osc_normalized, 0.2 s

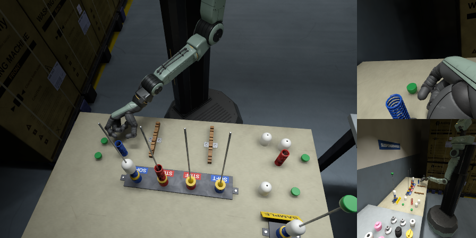R 161 -594 75, 53 -52 -67, -70 -72 0, 21, tips 22 29 129, 22 85 131, 8 52 89, -13 48 80. Base. Camera 712 -630 888, -48 28 -83, 60 79 -8

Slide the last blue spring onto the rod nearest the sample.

[0.000, 0.000, 0.000, 0.000, 0.000, 0.000, 0.63, 0.000, 0.000, 0.000, 0.000, 0.000, 0.000, 0.000, 0.000, 0.000, 0.000, 0.000, 0.000, 0.000, 0.000, 0.000]
